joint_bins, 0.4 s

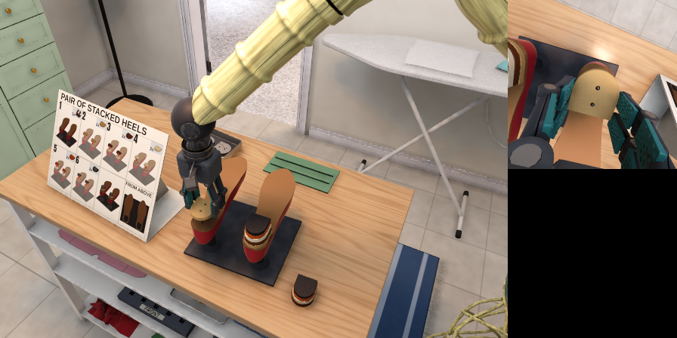R joints 133 -7 7 88 0 -45 111, 831 -97 1039, 0 0 -100, 98 -20 0, 55. Torso joints 709. Base. Camera 582 482 1693, 16 -73 -67, -98 -21 -1

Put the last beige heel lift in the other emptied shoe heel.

123 127 127 128 129 133 128 112 128 128 128 128
